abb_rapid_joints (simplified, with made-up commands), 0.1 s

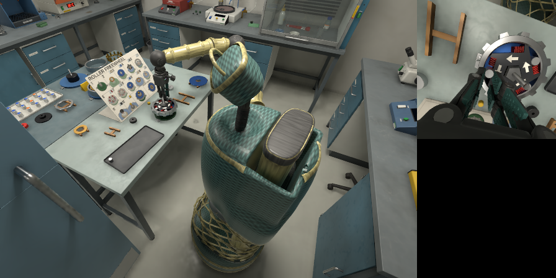R joints 118 47 76 114 -71 -89 54, 653 -165 105, 1 0 -100, -17 99 0, 17. Torso joints 464. Base. Camera -163 536 837, 38 -56 -74, -82 -57 2
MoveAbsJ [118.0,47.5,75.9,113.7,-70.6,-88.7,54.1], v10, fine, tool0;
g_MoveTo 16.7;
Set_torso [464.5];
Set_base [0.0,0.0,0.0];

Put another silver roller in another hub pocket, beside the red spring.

MoveAbsJ [117.7,47.6,75.4,114.0,-71.1,-88.0,54.1], v50, fine, tool0;
g_MoveTo 9.8;
